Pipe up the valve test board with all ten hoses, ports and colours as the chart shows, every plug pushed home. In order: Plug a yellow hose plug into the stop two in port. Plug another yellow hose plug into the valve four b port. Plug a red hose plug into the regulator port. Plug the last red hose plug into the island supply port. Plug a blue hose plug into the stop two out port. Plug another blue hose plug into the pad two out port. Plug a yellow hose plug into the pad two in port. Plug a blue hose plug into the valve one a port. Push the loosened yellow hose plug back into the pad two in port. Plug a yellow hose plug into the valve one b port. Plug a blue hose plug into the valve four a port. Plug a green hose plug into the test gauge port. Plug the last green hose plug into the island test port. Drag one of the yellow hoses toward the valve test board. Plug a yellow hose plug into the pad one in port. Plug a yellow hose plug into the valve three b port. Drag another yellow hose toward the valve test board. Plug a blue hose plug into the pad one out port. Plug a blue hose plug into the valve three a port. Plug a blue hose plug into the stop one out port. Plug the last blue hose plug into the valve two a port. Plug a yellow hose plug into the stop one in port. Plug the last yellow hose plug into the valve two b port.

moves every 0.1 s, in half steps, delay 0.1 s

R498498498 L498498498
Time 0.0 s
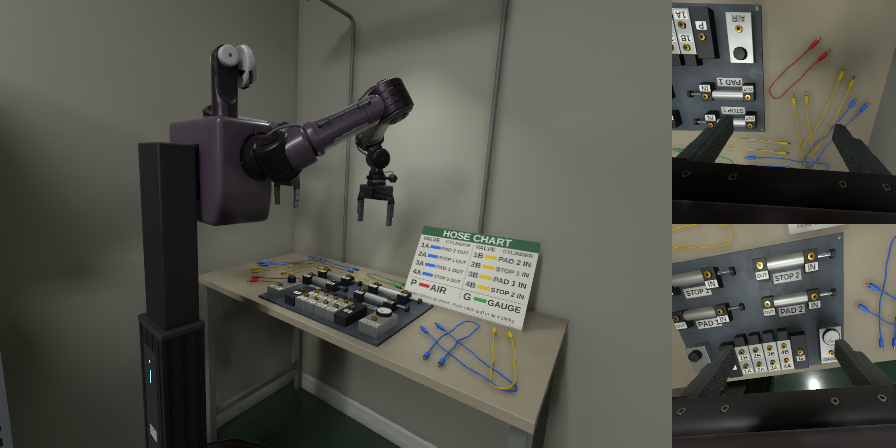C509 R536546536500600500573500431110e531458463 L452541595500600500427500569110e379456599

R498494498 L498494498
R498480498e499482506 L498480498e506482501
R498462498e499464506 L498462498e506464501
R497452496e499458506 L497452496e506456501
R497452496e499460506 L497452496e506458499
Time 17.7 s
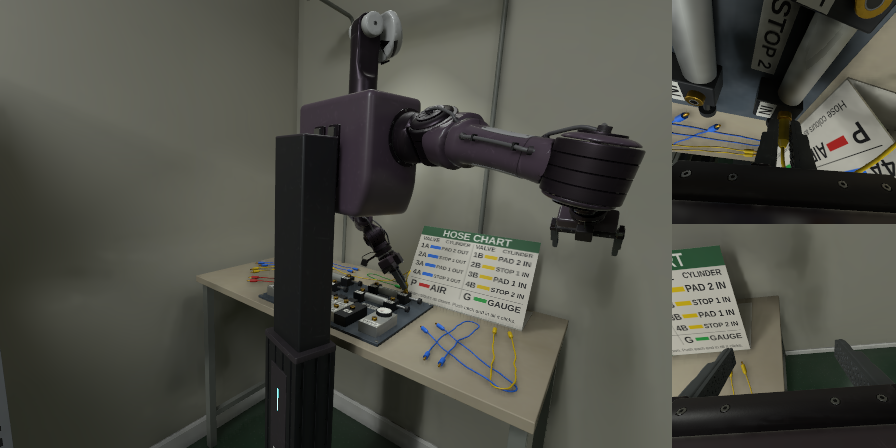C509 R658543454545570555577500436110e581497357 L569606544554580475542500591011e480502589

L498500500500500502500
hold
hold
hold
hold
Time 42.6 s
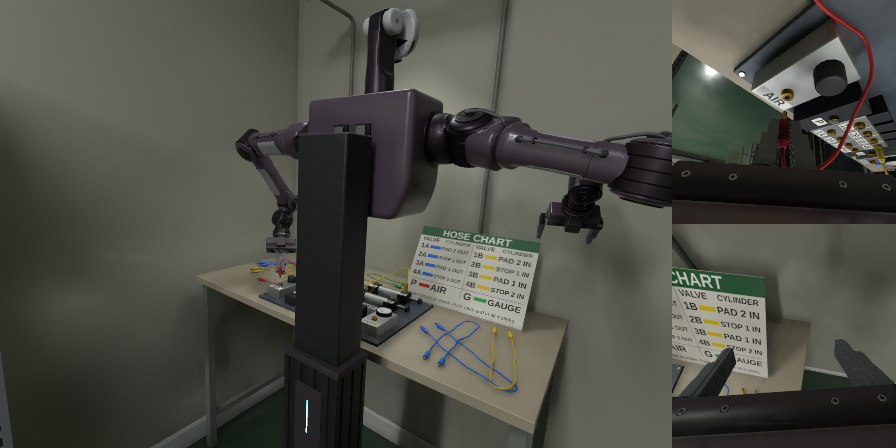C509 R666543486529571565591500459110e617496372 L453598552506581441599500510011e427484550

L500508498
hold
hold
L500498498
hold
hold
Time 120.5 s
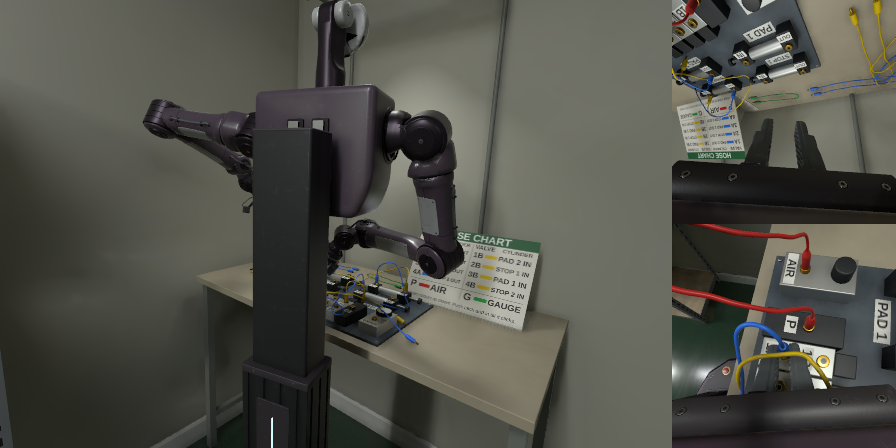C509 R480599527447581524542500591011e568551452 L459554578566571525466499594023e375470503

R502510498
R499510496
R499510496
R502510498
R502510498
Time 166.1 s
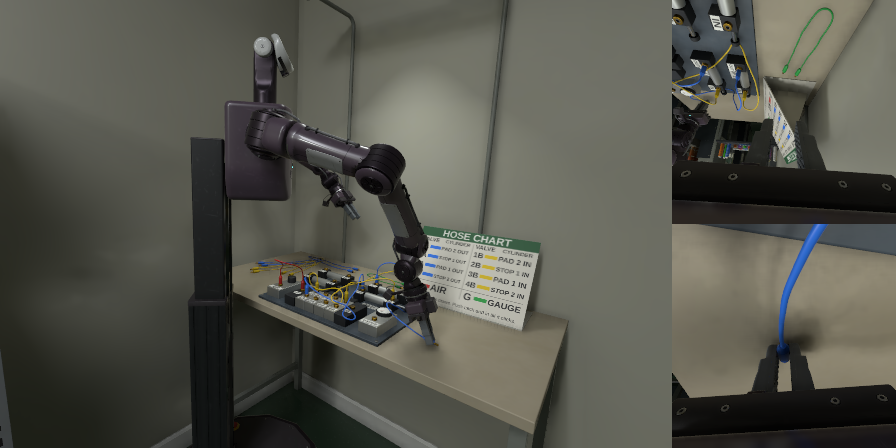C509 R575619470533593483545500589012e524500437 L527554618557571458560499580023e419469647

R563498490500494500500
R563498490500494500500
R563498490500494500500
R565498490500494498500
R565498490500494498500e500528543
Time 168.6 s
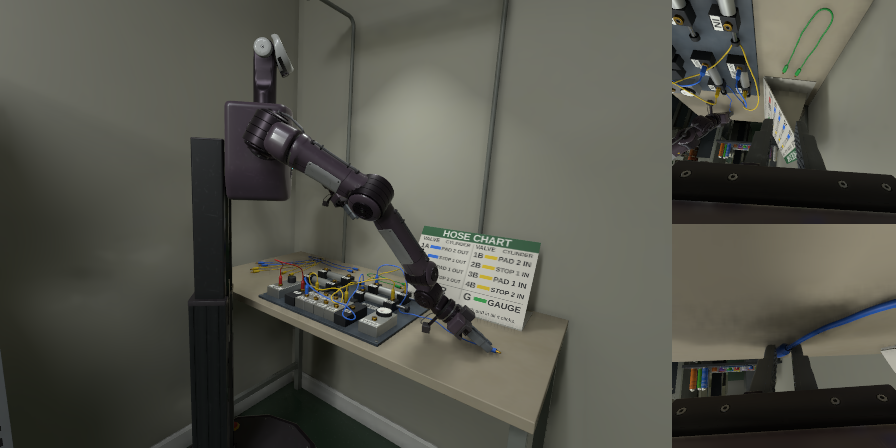C509 R613619465576559472534500594016e521516453 L527554618557571458560499580023e418469647

R499502496
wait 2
R499500496500500500505
R499498496500502500500
R505498495500510500500
R511498492500518500500
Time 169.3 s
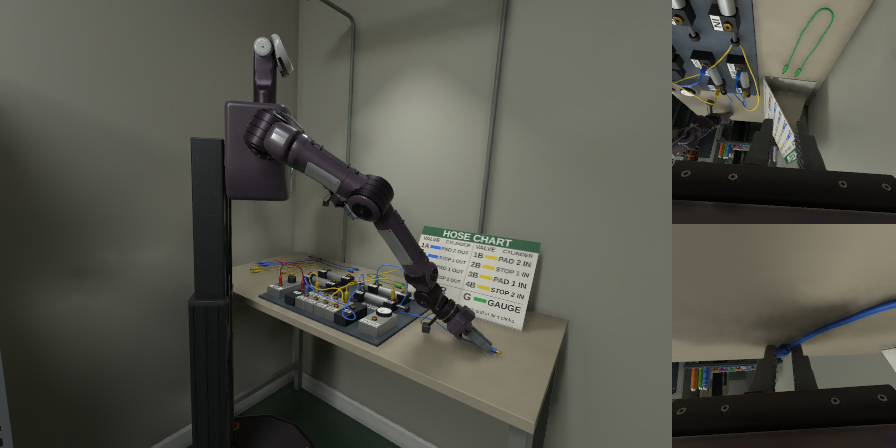C509 R613619465576558471535500594016e521517453 L527554618557571458560499580023e419469647

R505498493500514502500
R501500496500508502500
R501502496
R498504498
hold
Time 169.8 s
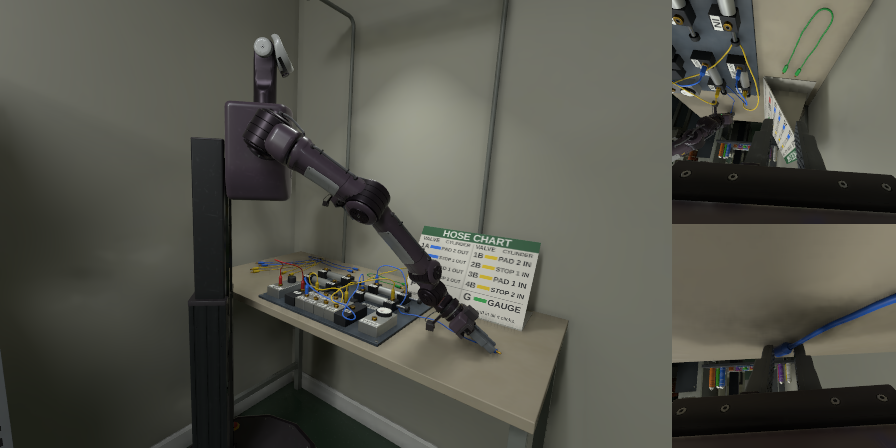C509 R615619465573559465544500590021e520520458 L527554618557571458560499580023e418469647

hold
hold
R497504496500500500480
hold
hold
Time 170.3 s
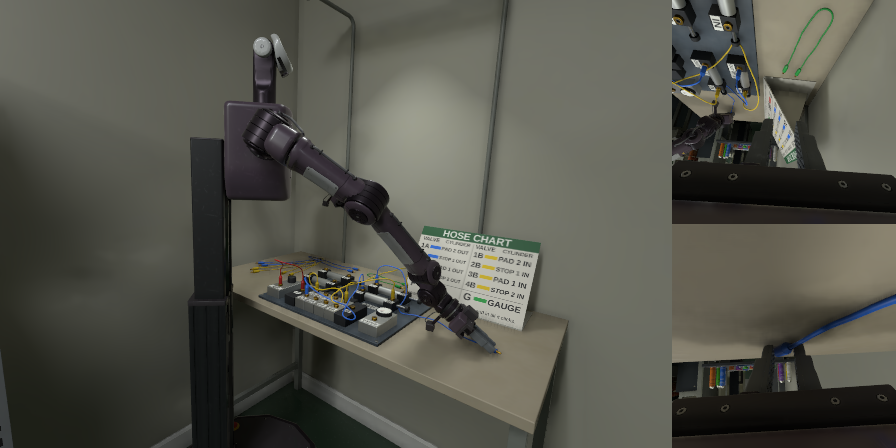C509 R615619465573558464544500590021e520520459 L527554618557571458560499580023e419470647

hold
hold
hold
hold
hold
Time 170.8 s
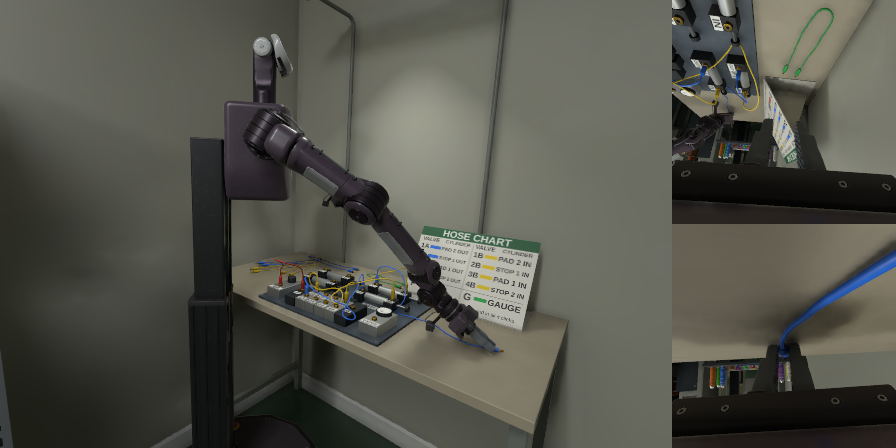C509 R615619465573558464544500590012e520520459 L527554618557571458560499580023e419470647

R497498496
R497488496
R502472502502498502500
R512454510502494502500
R527448524500490502500
R539452538501486504500
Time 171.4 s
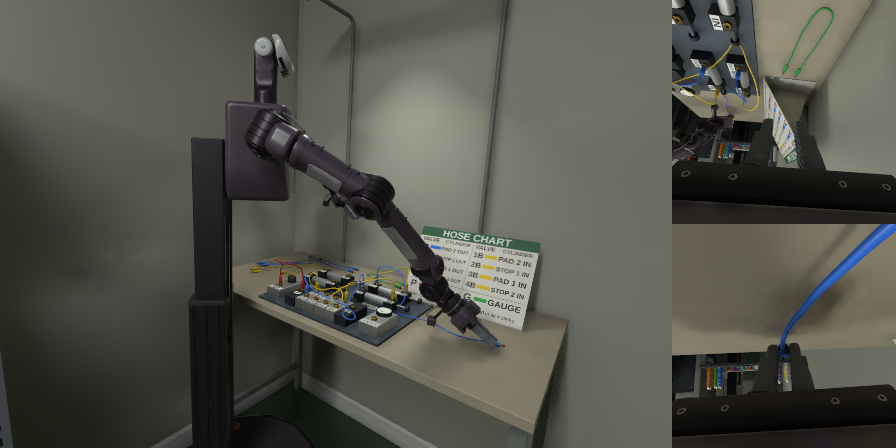C509 R616614466573560467542500591012e522515454 L527554618557571458560499580023e418469647

R548458550503484506500
R547460556503484506500
R537456556503484506500
R527446548503488508500
R517434536503492508500
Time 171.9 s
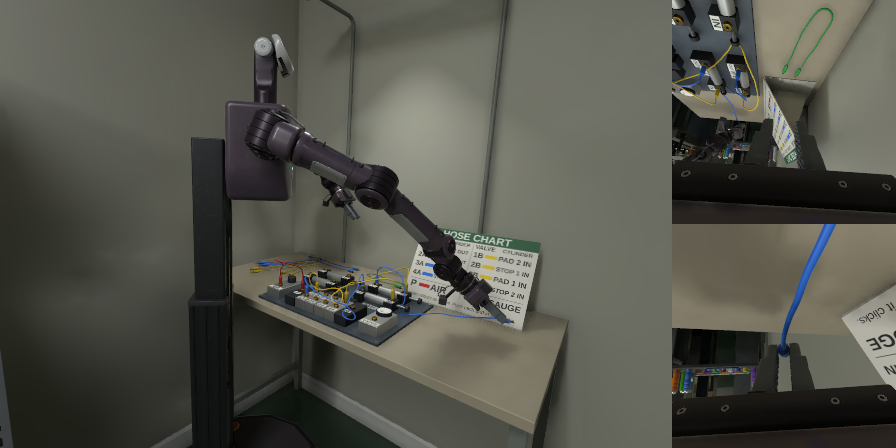C509 R627604478574563477530500595012e526510460 L527554618557571458560499580023e418469647

R505426526501496508500
R499432516501500508500
R496448511503502506500
R497470505503500504500
R498486502
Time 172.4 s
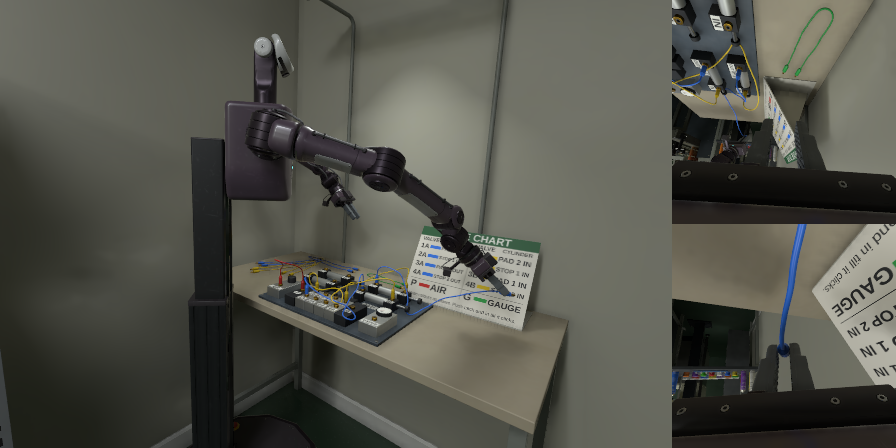C509 R630586487570569482525500597012e529499458 L527554618557571458560499580023e418469647

R498496498
hold
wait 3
R495498497
hold
hold
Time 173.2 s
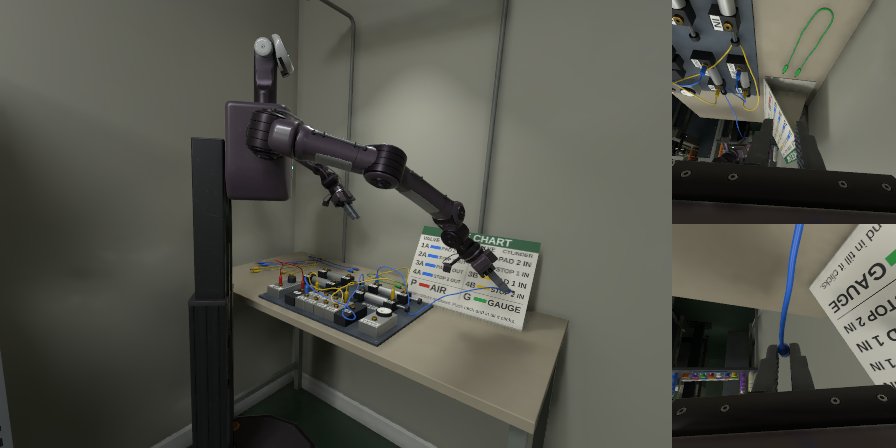C509 R630584487570570482525500597012e529498457 L527554618557571458560499580023e418469647

R492484499501500504500
R487468504502500510500
R477446510506500519500
R469430518507500527500
R459420522508500531500
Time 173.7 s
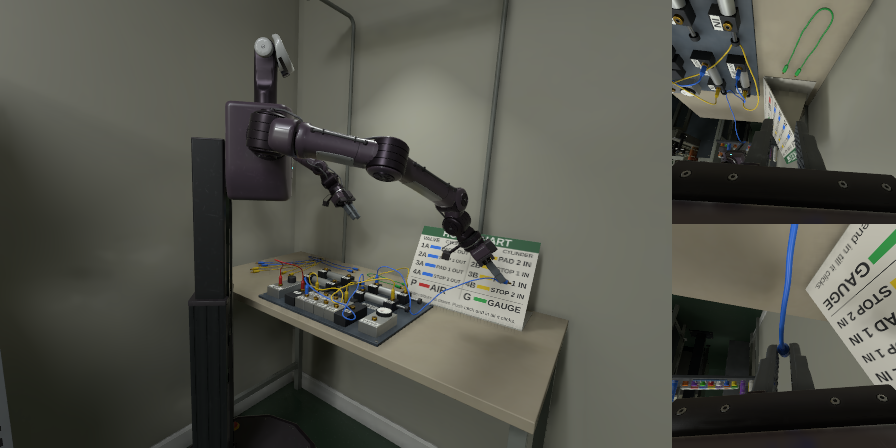C509 R627576489562577484525499597012e530493455 L527554618557571458560499580023e418469647

R450424525508498533500
R440430527508496533500
R432440529506494533500
R436452526505494530500e503466518 Le507502503
R449462520506496521500
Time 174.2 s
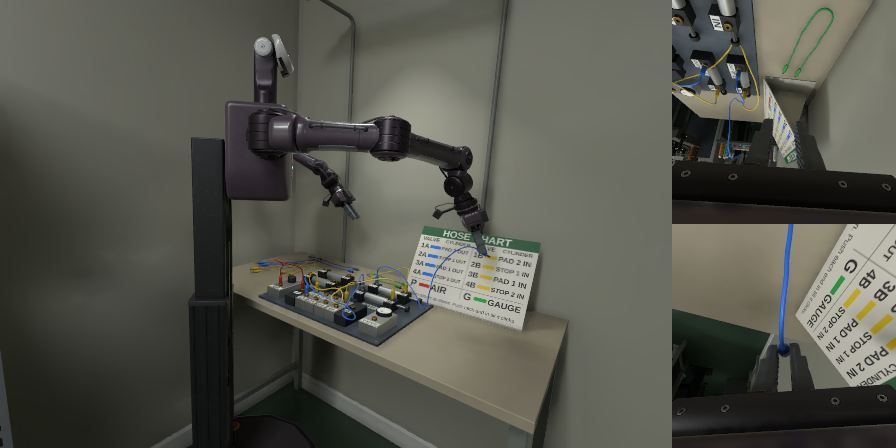C509 R613557497538592492521500598012e531481455 L527554618557571458560499580023e418469647

R469478510503498514500
R488494500501500506500
hold
hold
hold
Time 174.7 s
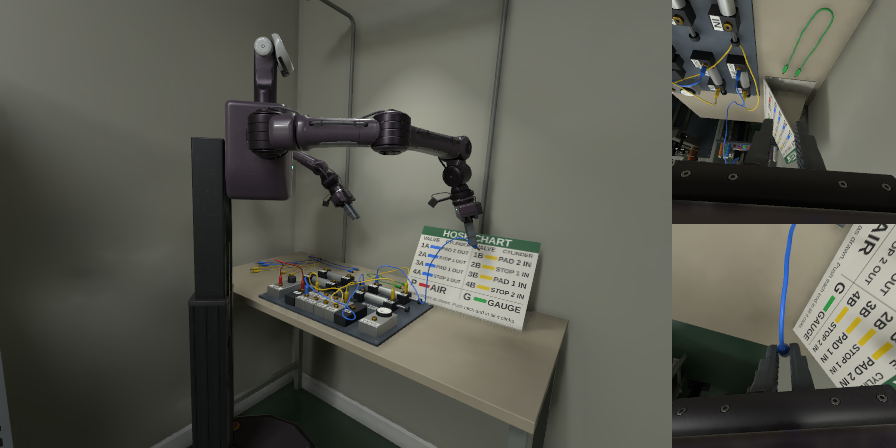C509 R608553499530595494520500598012e531478456 L527554618557571458560499580023e419469647

hold
R476498500503500504500
R452500503504502509500
R420502505507504517500e495486474
R392504510511504524500e492466467
R376504511513506526500e490456465
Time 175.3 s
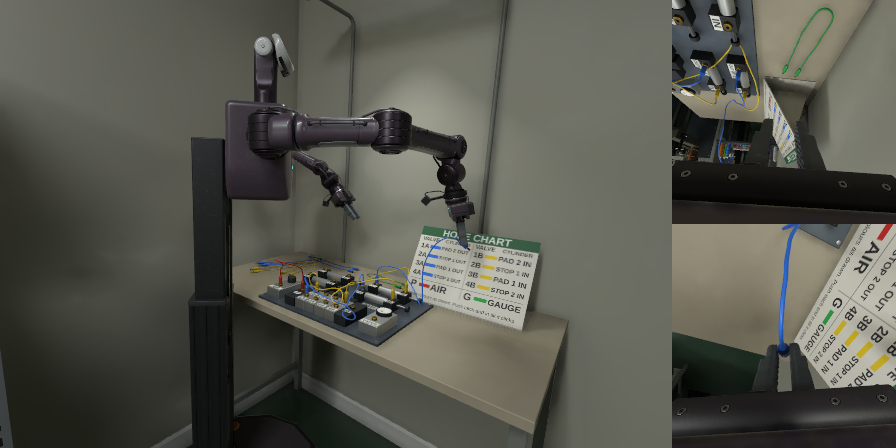C509 R601554501526597496521499598012e530476451 L527554618557571458560499580023e418469647

R368506512513508528500e486454466
R366506510512506530500e485456474
R368504512512506532500e485466474
R370508512512506532500e489494472
R372514511510506531500e492518467
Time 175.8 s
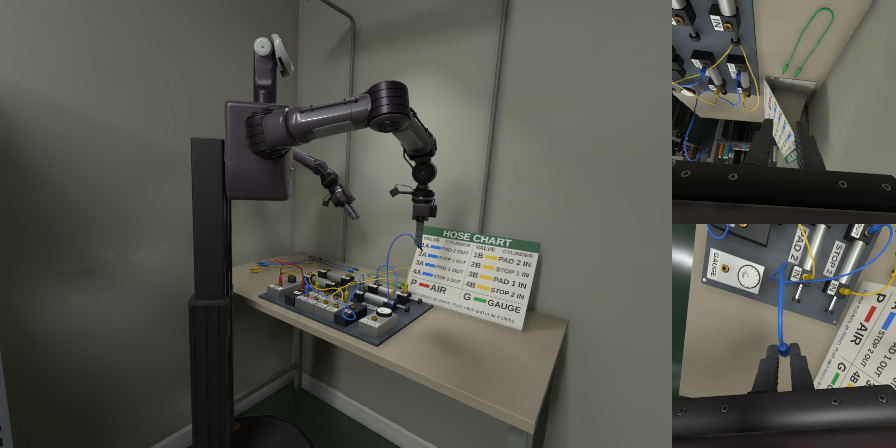C509 R563555505498600507529494596012e526465440 L527554618557571458560499580023e418469647

R376524512510506531500e495532470
R378534512510506531500e496538476
R381542514510506531500e496544480
R383546515510506531500e497548484
R392556512508506531500e498562490
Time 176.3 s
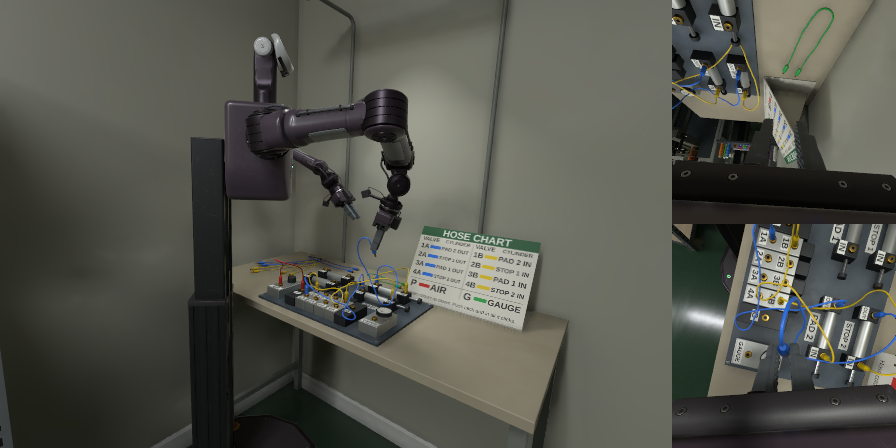C509 R530563508471594516536495593012e524473432 L527554618557571458560499580023e419469647

R406566507507506529500e497572492
R431578502507506527500e498568502
R455584498506504521500e500558512
R475578496504502513500e501546516
R489566498
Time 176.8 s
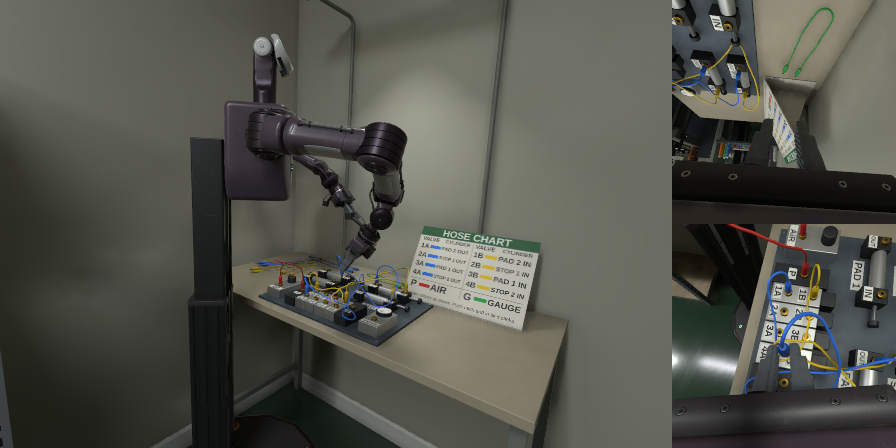C509 R508583510448582523541500591012e523490431 L527554618557571458560499580023e419469647

R496546499
R497528496
R497512496
hold
hold
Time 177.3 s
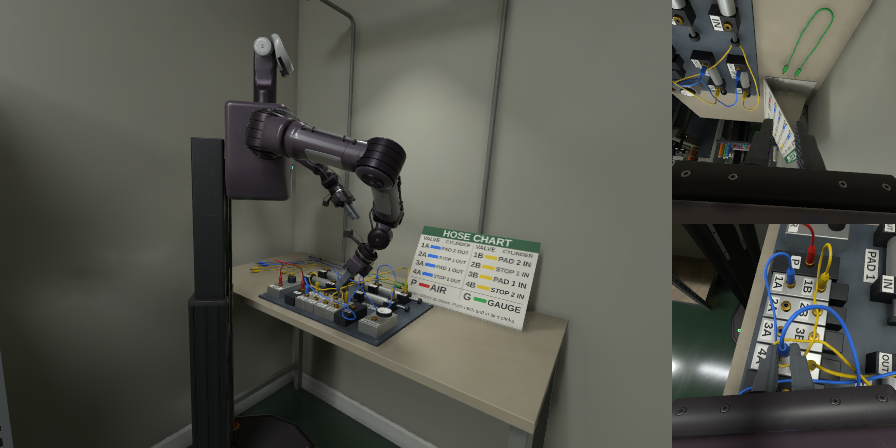C509 R507594510447581524542500591012e523496434 L527554618557571458560499580023e419469647

hold
hold
R500498498
R502500500
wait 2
R497498496
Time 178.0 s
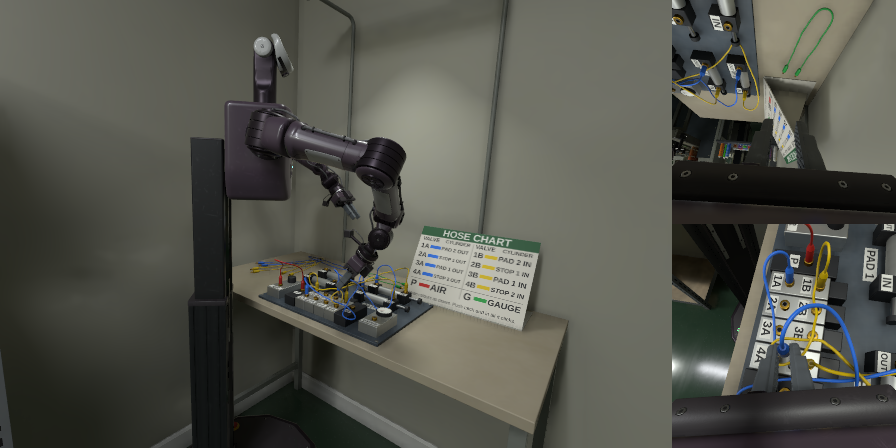C509 R507594511447581524542500591012e523496434 L527554618557571458560499580023e419469647

hold
R497506496
R495520495
R493528495
R495528493
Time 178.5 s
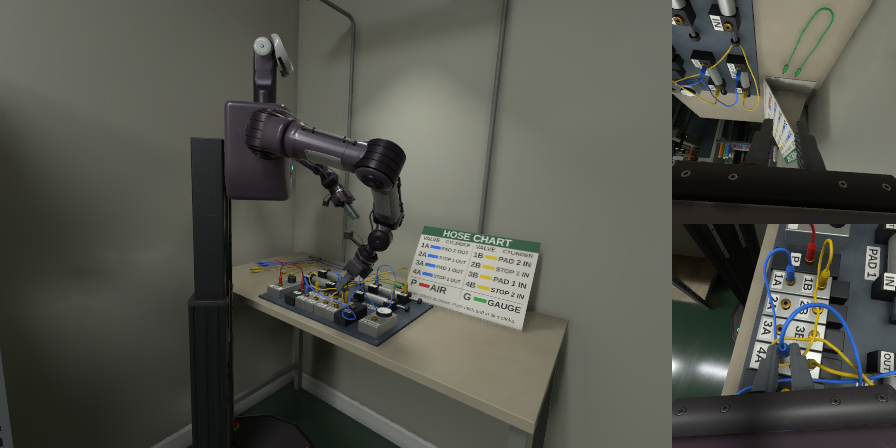C509 R507596510447581524541500591012e523497434 L527554618557571458560499580023e419469647

R494522489
R493510483
R494502479
R494500477
R492498477
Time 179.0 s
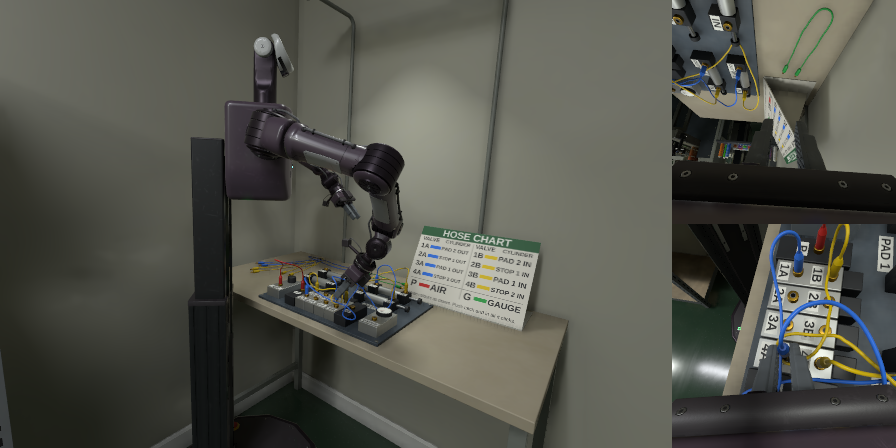C509 R506601507447581524542500591012e522499433 L527554618557571458560499580023e419469647

R491498475
R493500475
R491500475
R492500481
R499500494
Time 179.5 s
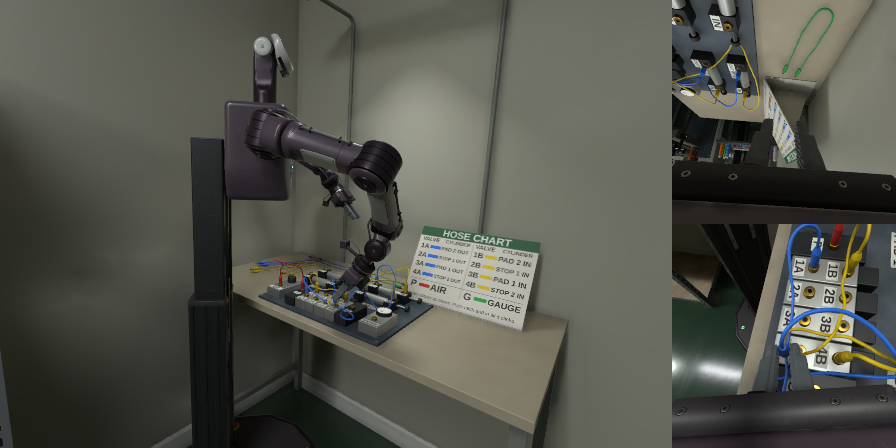C509 R504601501447581524542500591012e520498428 L527554618557571458560499580023e419469647

R503498508
R506498519
R506498523
R506496519
R503498514
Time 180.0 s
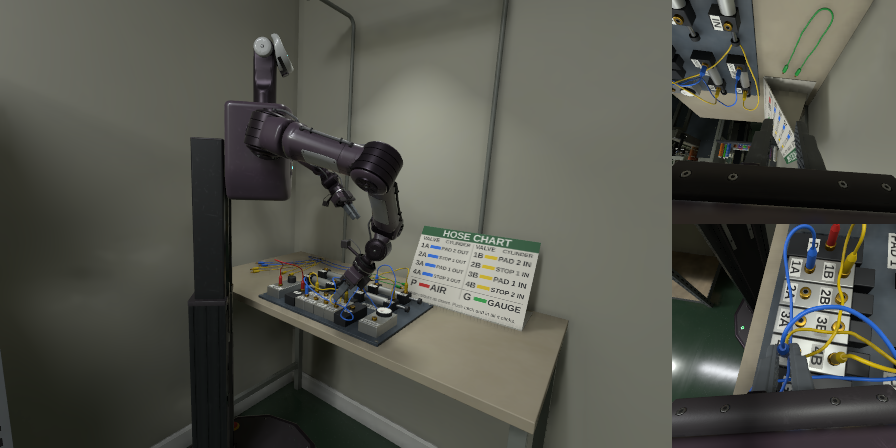C509 R505601504447581524541500591012e521499431 L527554618557571458560499580023e419469647

R501498506
R500498502
hold
R498500498
hold
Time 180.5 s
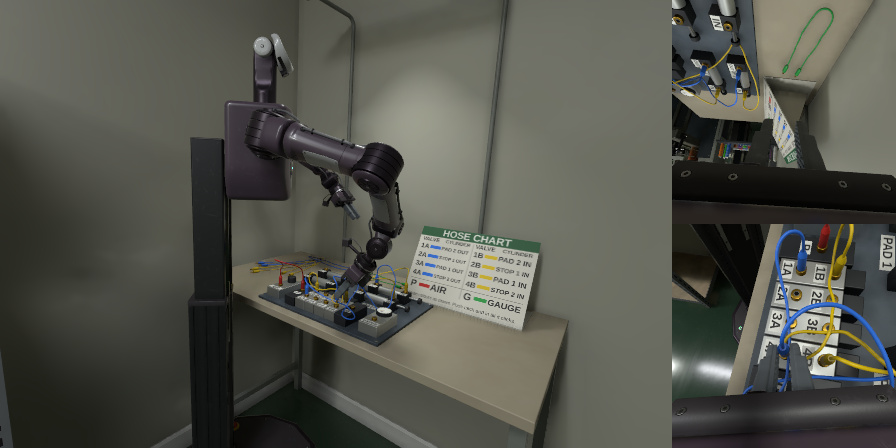C509 R506601506447581524542500591012e522499432 L527554618557571458560499580023e419469647

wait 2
R498486498e504488501
R498474500
R499474508
R499480518
R500496522
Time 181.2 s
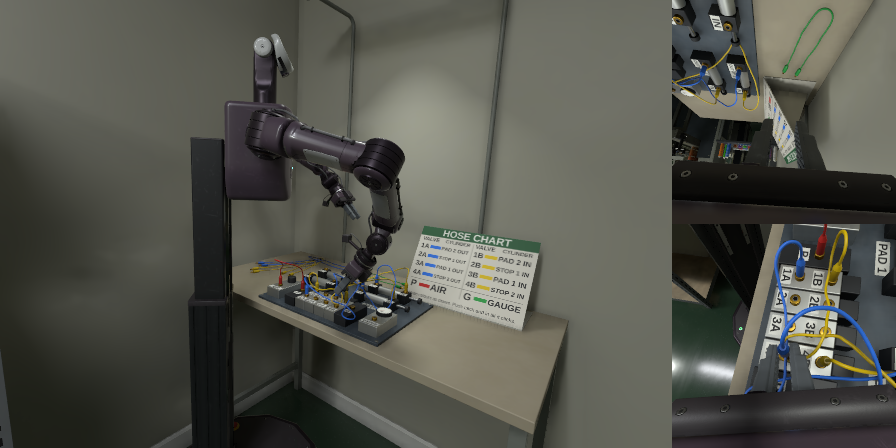C509 R506597507447581524542500591012e522497432 L527554618557571458560499580023e419469647

R500512520
R498524513
R497528505
R489524498
R484514493
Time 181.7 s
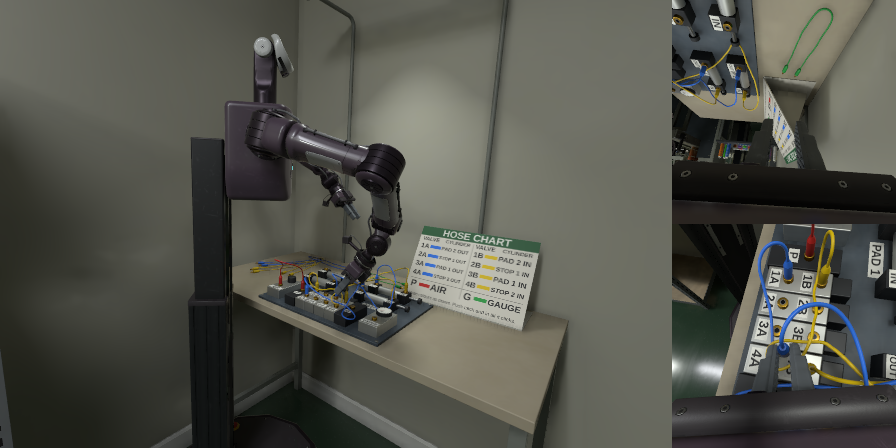C509 R506600512447581524541500591012e524500437 L527554618557571458560499580023e419469647

R479506486
R476502482
R475500476
R475498472
R474498470
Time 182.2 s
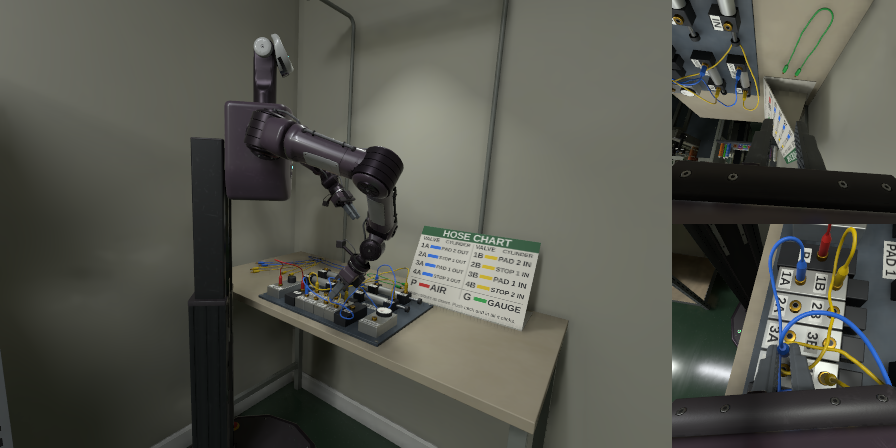C509 R501603509447581524542500591012e522501433 L527554618557571458560499580023e419469647

R475502472
R479508475
R482514477
R482520477
R482516479
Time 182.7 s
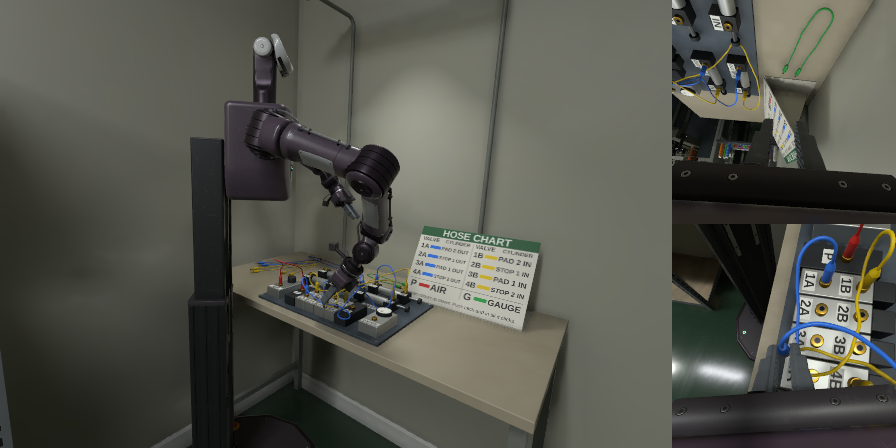C509 R495604502447581524542500591012e518501427 L527554618557571458560499580023e419469647

R481510475
R481506475
R492502487
R503496504
R510484512e513490514
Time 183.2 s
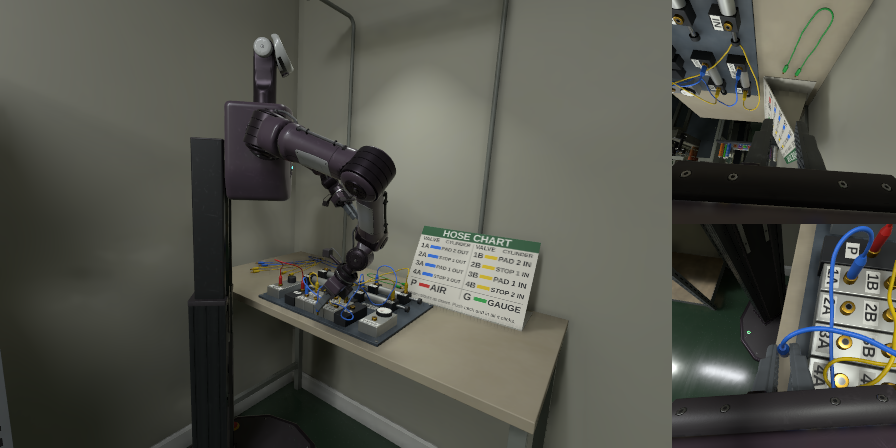C509 R491607497447581525542500591012e516502424 L527554618557571458560499580023e419469647

R511472514
R508458509
R504448501
R513452504
R525466512
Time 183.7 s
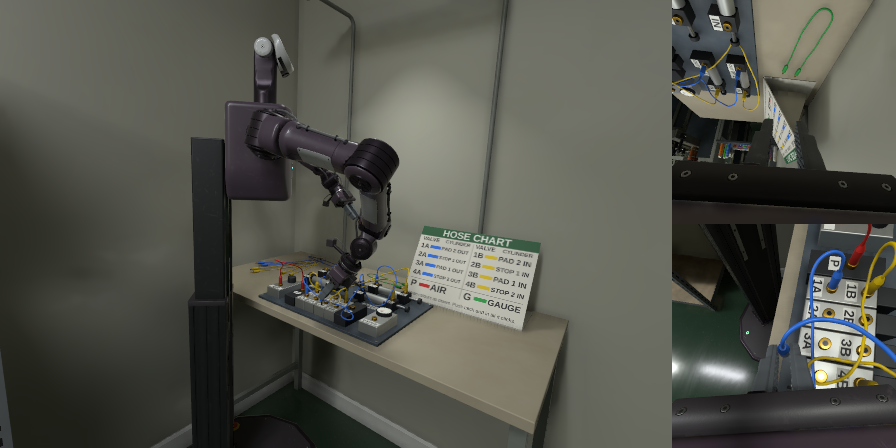C509 R494598500447581524542500591012e517497423 L527554618557571458560499580023e419469647

R536480520
R547490524
R541502523
R527510515
R511508506
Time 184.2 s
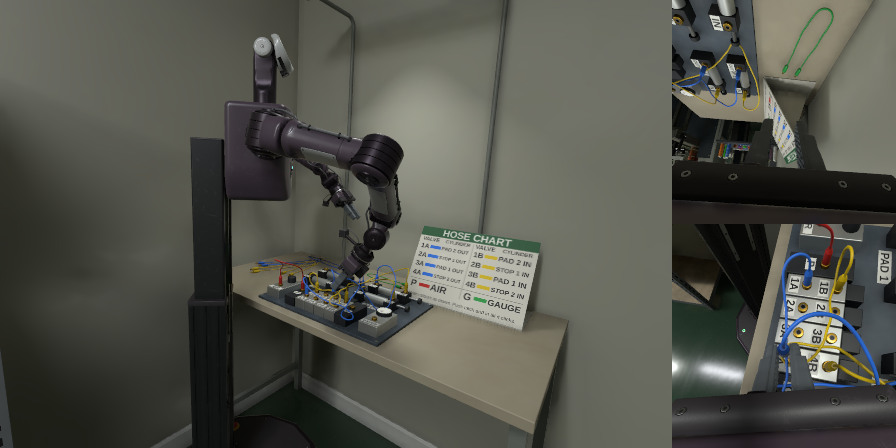C509 R504593505447581524541500591012e521495429 L527554618557571458560499580023e419470647

hold
hold
hold
R498510500
R496520503
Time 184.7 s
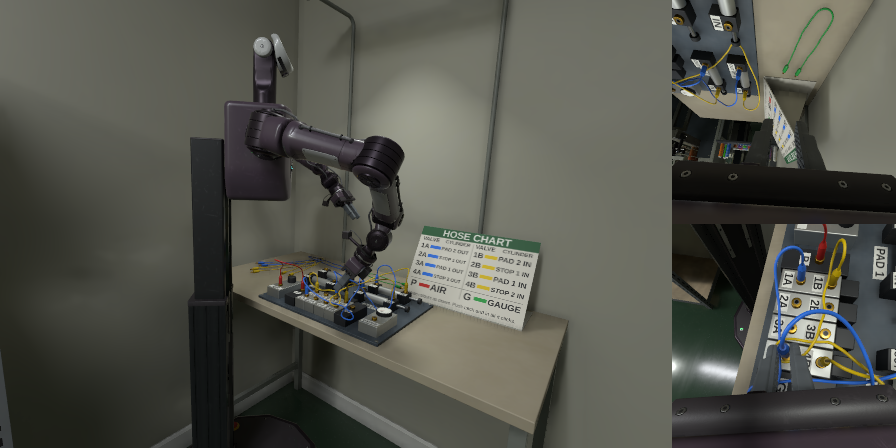C509 R505595506447581524542500591012e522496430 L527554618557571458560499580023e418469647

R496524501
R498522498
R499516496
R503510495
R501506496
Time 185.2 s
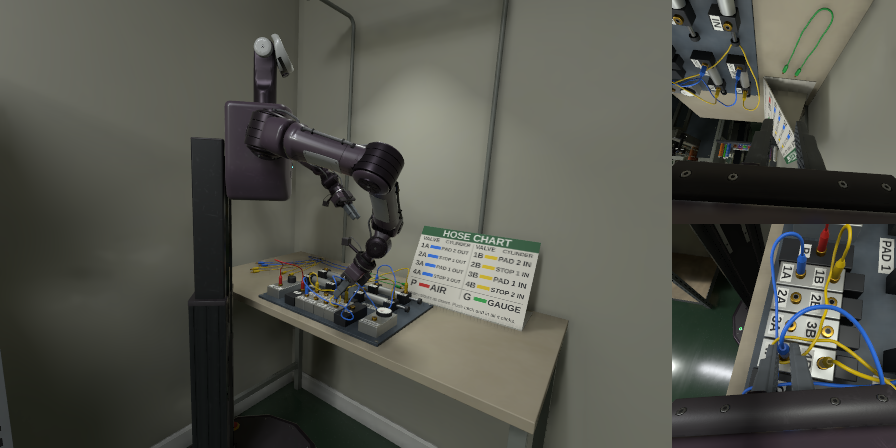C509 R505600507447581524542500591012e522499432 L527554618557571458560499580023e419469647

hold
hold
hold
R501500496
R503500493
R504500491
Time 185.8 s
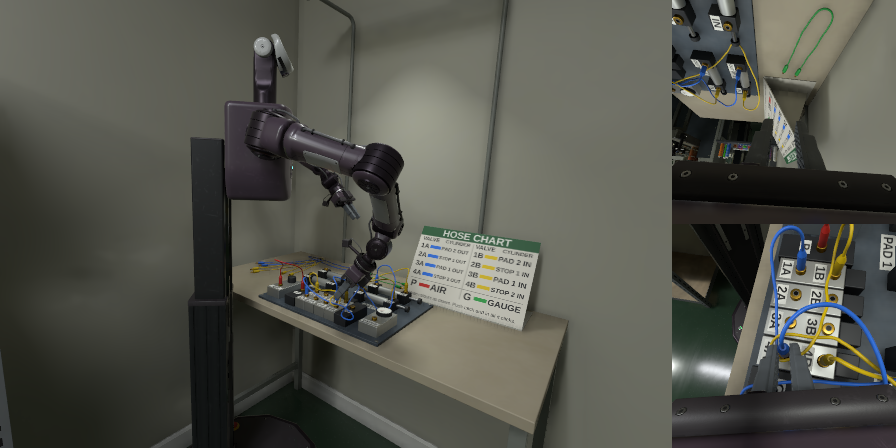C509 R506601506447581524542500591012e522499433 L527554618557571458560499580023e419469647

R504500491
hold
hold
R494498503e506498509
R491498506e506496509
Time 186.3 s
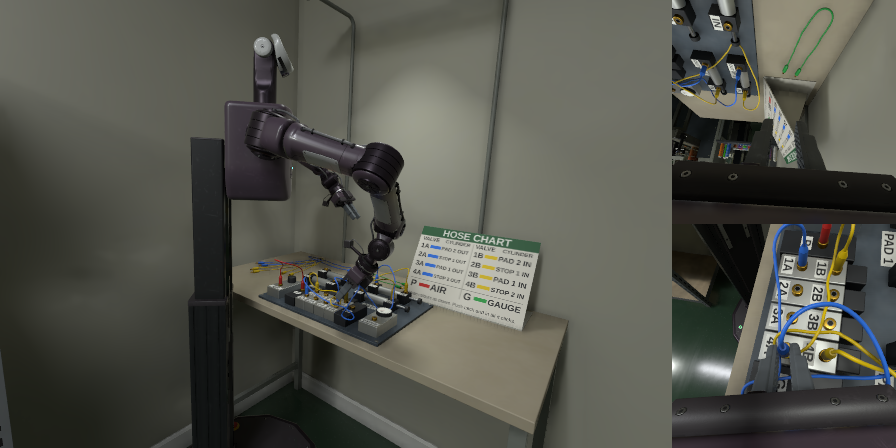C509 R507601505447581524542500591012e522499432 L527554618557571458560499580023e419469647

R492496503
R494496501
hold
hold
hold
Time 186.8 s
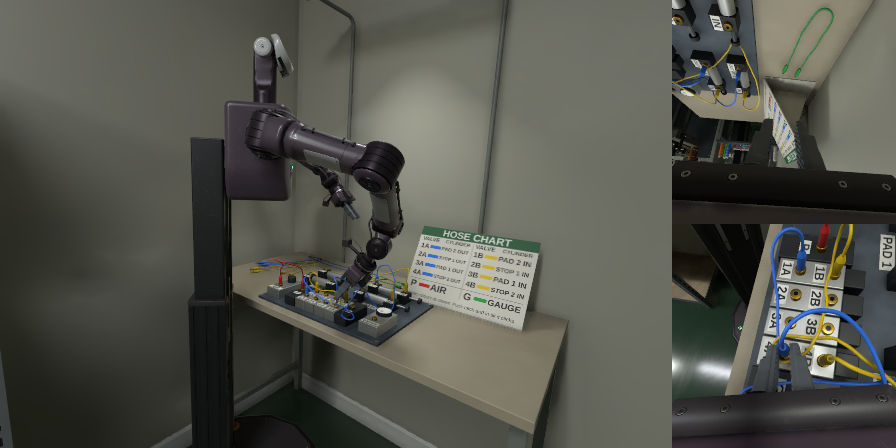C509 R506601506447581524542500591012e522498433 L527554618557571458560499580023e419469647

R497500496
R497504496
R498508498
R498510498
R498510498
R500510498
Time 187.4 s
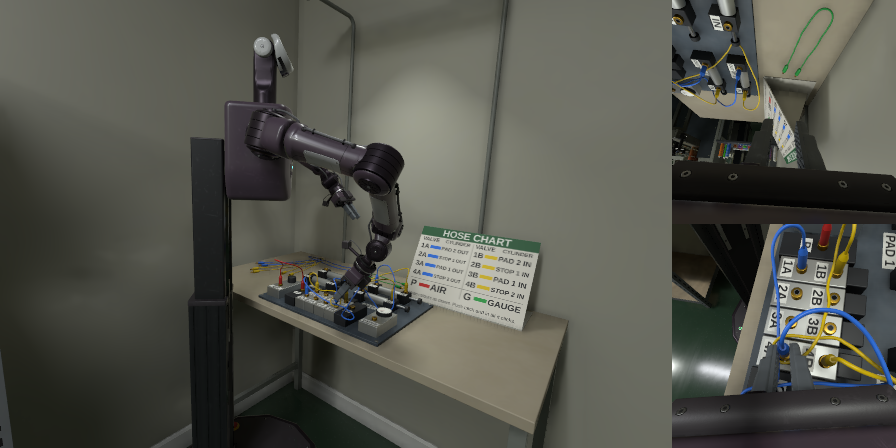C509 R505603506446581524541500591012e522499433 L527554618557571458560499580023e419469647

R500512498
R500516498
R500516498
R499520496
R499522496
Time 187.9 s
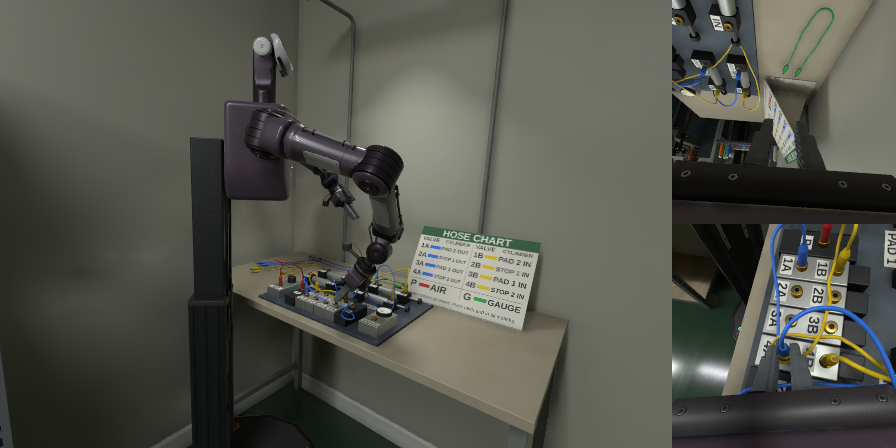C509 R506604506446580524541500591012e522500435 L527554618557571458560499580023e419469647

R499522496
R500500498500500498500
hold
hold
hold
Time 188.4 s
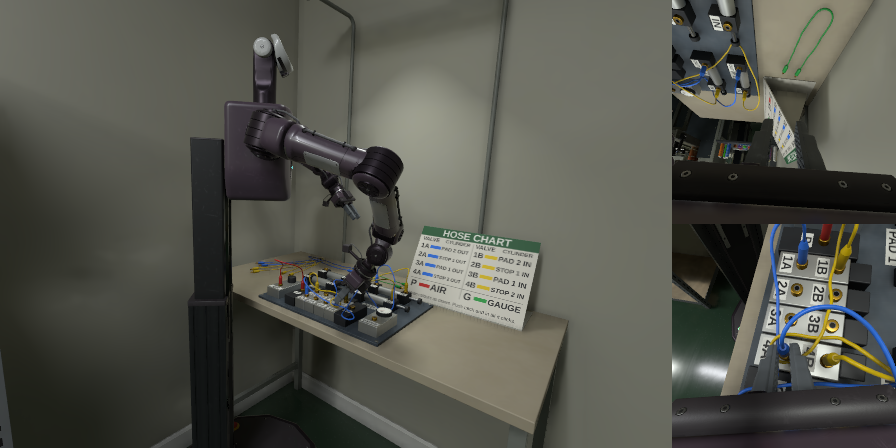C509 R506605506446580525541500591012e522501435 L527554618557571458560499580023e419470647

hold
hold
R499506496 L503504493508508497506
R499512496 L508510490517520491500
R499510496 L516520487528536485500
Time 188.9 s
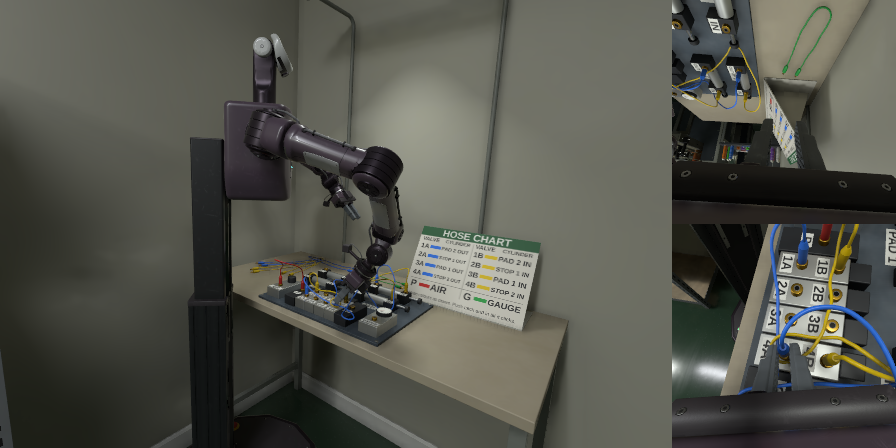C509 R506605506446580525541500591012e522501435 L527554617557571458562497578023e419470647

R500508498497502496512 L525526483537548479500
L529528480542554476500
R499506496 L529528480542558476500
R501496496 L527528481542560476500
R505480495 L525528481542560474500
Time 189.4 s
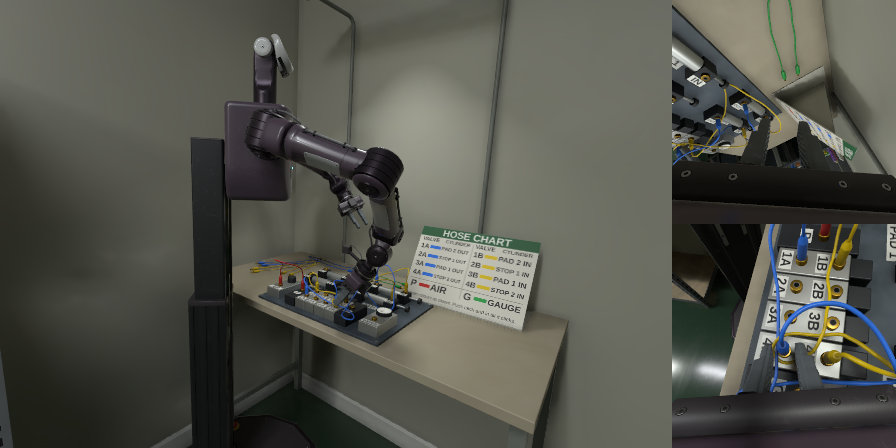C509 R506606506446581525542500591024e522502435 L535563613551575458586459530029e429477650

R511462492 L525530479540560474500
R516446487 L527530479540562474500
R518426485 L527528479540562474500
R517414481499500496506 L527528479538562475500
R518412464496498487500 L527530479536564475500
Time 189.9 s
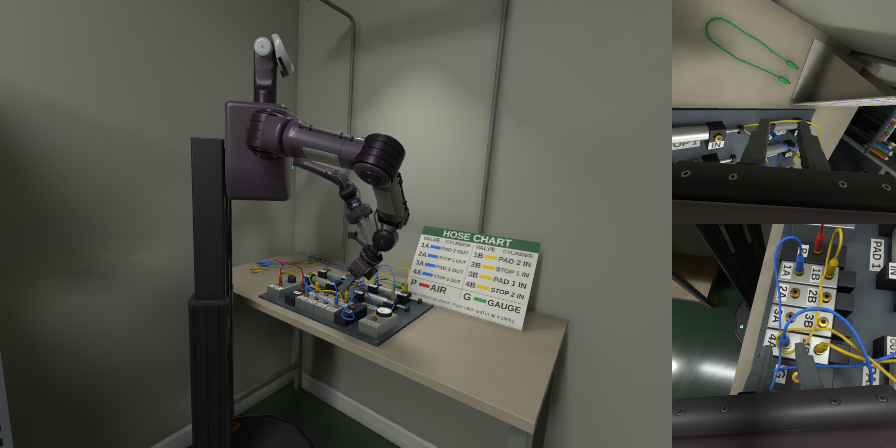C509 R510594504447581525542500591024e522495430 L542570609546579459574441469029e441488651

R524420443490498479500e477436453 L527530481536564475500
R532436421487498472500e468440447 L527528481536564475500
R539454403486498466500e453452442 L525528479536566475500
R545472392485498464500 L527528479534566475500e556518486
R550484387485498462500 L527530481533566478500
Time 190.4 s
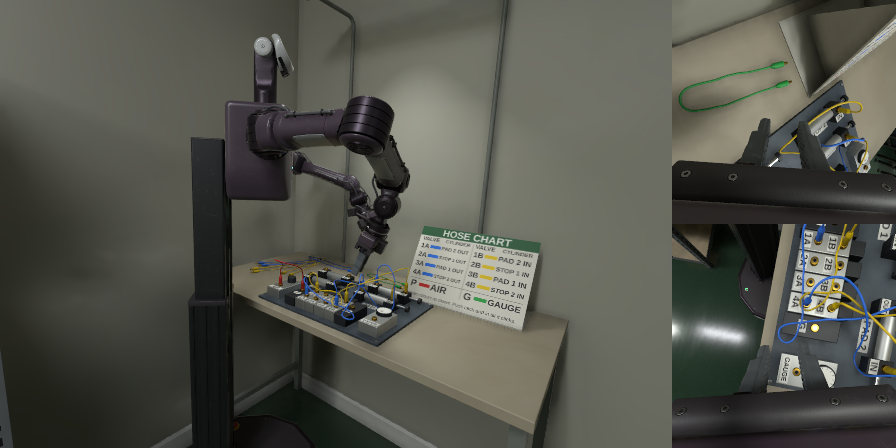C509 R520574484470594515541498591030e512479414 L551580603539583460517451414029e453496648

R552490383483498462500 L529528480530566476500
R554490382483498462500 L527530481530568476500
R554490382483498462500 L525528483528568477500
R554490382481498463500 L525528481528568477500
R552488383481498463500 L525528481527564479500
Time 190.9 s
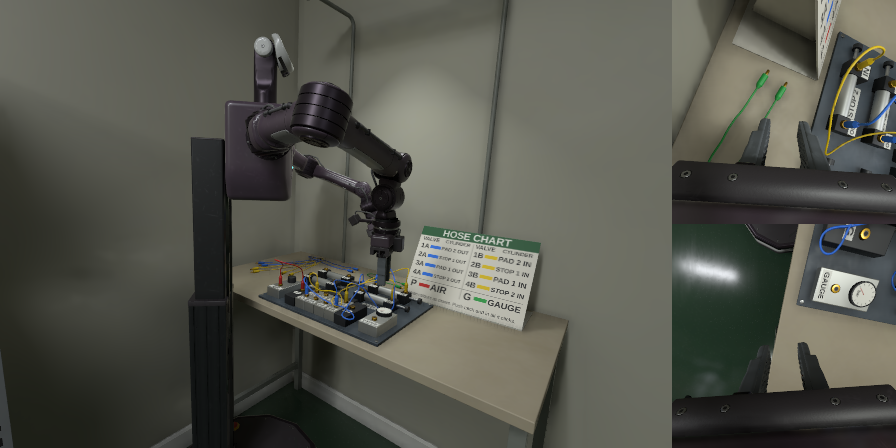C509 R535571452505600500539498592030e492477398 L559589598532586461451480415029e467500643

R552486385483500462500 L524524485523558482500
R546488398484500466500 L515516491516542487500
R537490416487498472500 L505508495509524492500
R523492447491498483500 L502504500503510495500
R510494476494500491500
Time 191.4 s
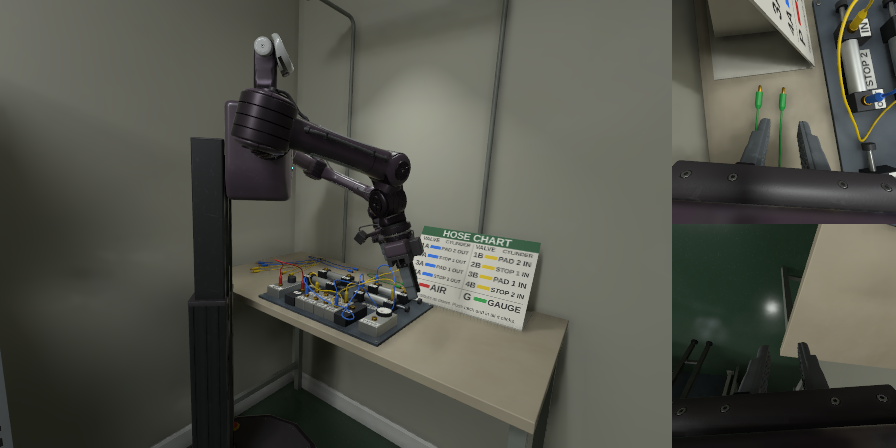C509 R547568426534593487537499593030e469482390 L564594595528589463420500440029e477501638

R503498493
hold
hold
hold
hold
hold
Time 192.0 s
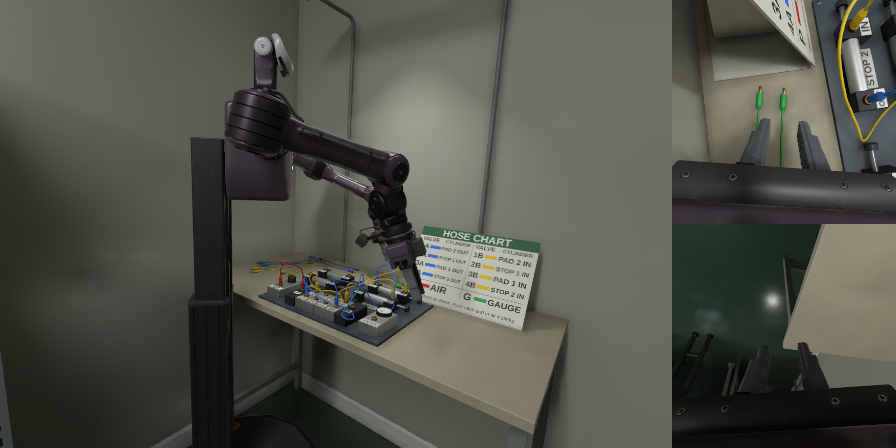C509 R549568424536592486537500593030e466483390 L564594595528588463420500440029e477501638

R496498503 L496498503
R497498505
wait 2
L496498501
hold
R496498501 L500506498495500497500
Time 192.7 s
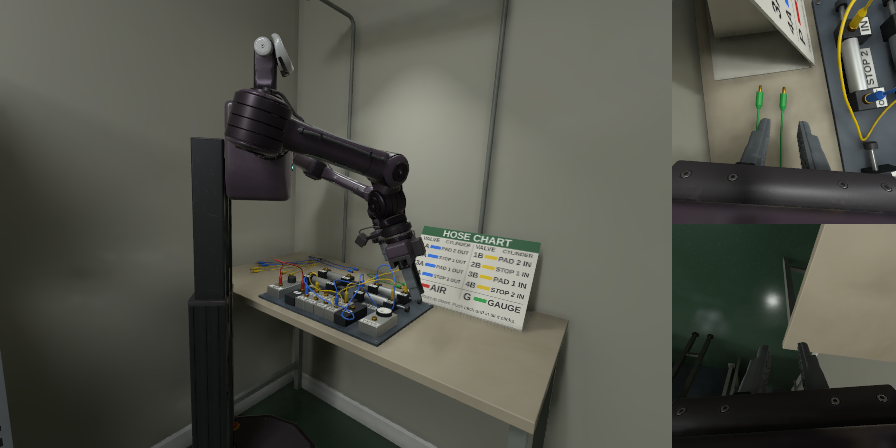C509 R548568424536592486537500593030e467483390 L564594595528588463420500440029e477501638

L506520491488500492500
L512538479479500484500
L521556472467498476500
L525566469462498472500
L523568469464500472500
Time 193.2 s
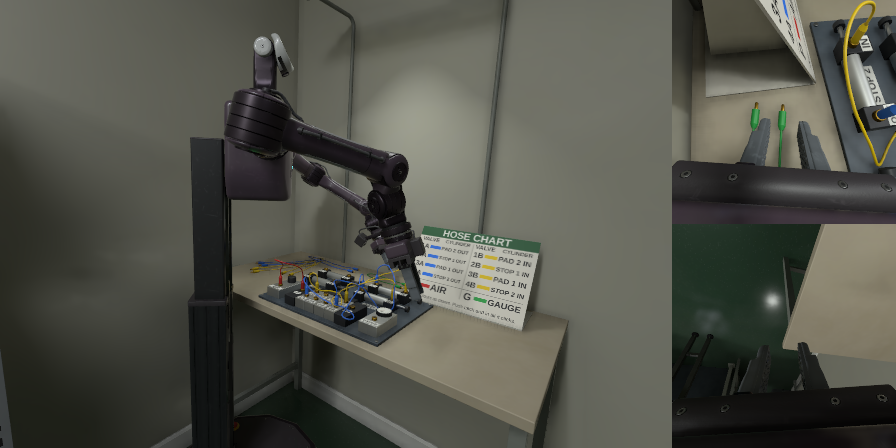C509 R548568424536592486537500593030e466483390 L567602591538578450420500440029e476509636

L518560474474500478500
L509550482485498486500
L504536491
L499522496
L500510498
